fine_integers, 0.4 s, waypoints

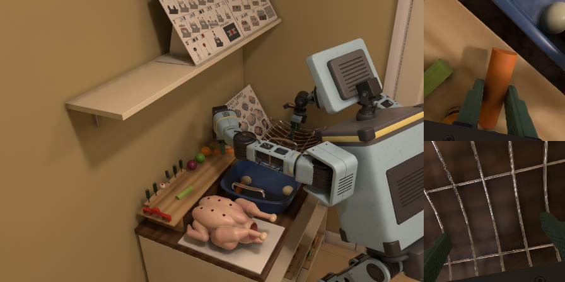R 657 -170 88, 12 7 -99, 50 -86 0, 110. L 671 295 134, 0 -1 -100, -84 55 -1, 26. Base. Camera -703 1115 1097, 76 -42 -49, -52 -85 -7
65711,-16968,8752,-29899,-8066,-2149,11000,67078,29514,13436,14929,-27585,185,2609,0,0,0

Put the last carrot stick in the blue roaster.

65678,-16942,8744,-29901,-8067,-2152,11000,55804,20259,14724,20630,-22960,-246,2466,6,-11,0
